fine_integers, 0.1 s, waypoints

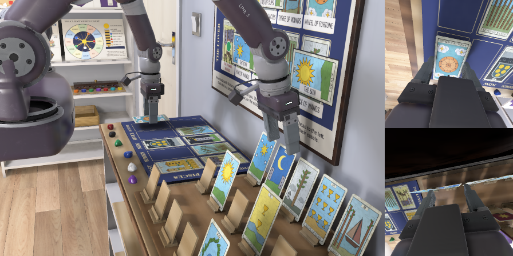R 585 -198 158, 25 -1 -97, -2 -100 0, 73. L 425 372 52, -1 -1 -100, -2 -100 1, 70. Base. Camera 109 -901 481, 33 88 -34, 94 -34 2
58471,-19816,15790,31117,-235,3926,7277,42479,37180,5234,31361,-278,-134,6975,0,0,0

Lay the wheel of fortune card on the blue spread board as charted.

58712,-19817,14830,31186,-394,3952,7277,42445,37288,3138,31366,-273,-119,6873,30,-7,-4
